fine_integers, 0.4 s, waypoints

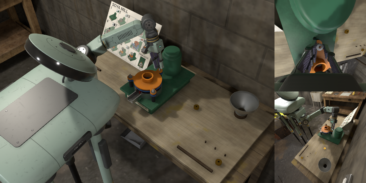R 709 -2 194, -2 -28 -96, -12 -95 28, 21. Base. Camera -312 -705 1285, 53 45 -72, 61 -79 -5
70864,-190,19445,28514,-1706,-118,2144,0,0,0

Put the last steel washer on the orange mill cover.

70861,-202,18709,28374,-1708,-76,2037,-2,-18,-1
